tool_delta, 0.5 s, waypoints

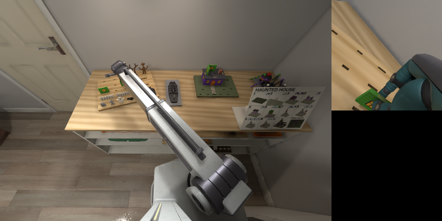R -327 689 721, -1 100 1, -29 -1 96, 0, tips 21 38 123, 21 55 121, 5 29 74, -8 26 70, -17 29 63. Base. Head 0 57. Camera 799, 0 84 54, 100 0 0

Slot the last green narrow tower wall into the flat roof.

R321462441500500552500t501511496i499492497m500500500r500500498l501501501 B500500500
